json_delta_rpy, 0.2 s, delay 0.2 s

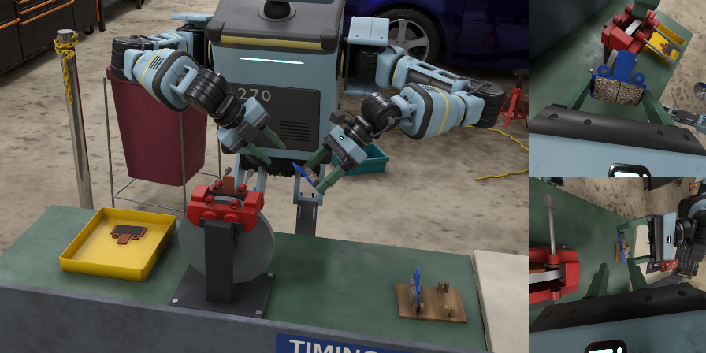R 508 72 354, -30 63 -71, -30 65 70, 34. L 470 162 283, 31 -64 -70, -90 -44 0, 90. Base. Camera 1724 270 932, -87 -15 -46, -19 98 2

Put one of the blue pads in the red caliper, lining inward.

{"right": {"position": {"x": -0.4, "y": 0.5, "z": -0.9}, "rotation": {"roll": -0.1, "pitch": 0.2, "yaw": 0.0}}, "left": {"grip": 0.72}}
